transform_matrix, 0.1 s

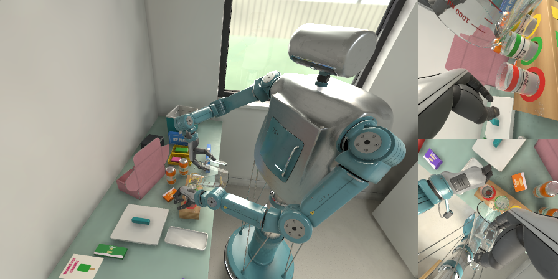R 352 -136 240, -77 49 -41, 43 -7 -90, 42, tips 15 19 124, 21 76 126, 4 76 125. L 521 -54 100, 55 -5 -83, -38 87 -31, 6, tips 15 -32 124, 16 -62 125, 6 -44 74. Base. Camera 568 497 837, -25 -78 -57, -96 28 4
right matrix: 0.465 0.434 -0.772 0.352 0.871 -0.065 0.487 -0.136 0.161 -0.898 -0.409 0.240; gripper: 0.042; thumb: 0.015 0.019 0.124; index: 0.021 0.076 0.126; middle: 0.004 0.076 0.125
left matrix: -0.738 -0.385 0.554 0.521 -0.494 0.868 -0.055 -0.054 -0.460 -0.314 -0.830 0.100; gripper: 0.006; thumb: 0.015 -0.032 0.124; index: 0.016 -0.062 0.125; middle: 0.006 -0.044 0.074
base: 0.000 0.000 0.000

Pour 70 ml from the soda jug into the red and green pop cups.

right matrix: 0.459 0.464 -0.758 0.347 0.872 -0.074 0.483 -0.136 0.168 -0.883 -0.439 0.236; gripper: 0.027; thumb: 0.018 0.049 0.115; index: 0.021 0.060 0.123; middle: 0.004 0.067 0.123
left matrix: -0.738 -0.385 0.554 0.521 -0.494 0.868 -0.055 -0.054 -0.460 -0.314 -0.831 0.100; gripper: 0.007; thumb: 0.015 -0.031 0.125; middle: 0.006 -0.043 0.074
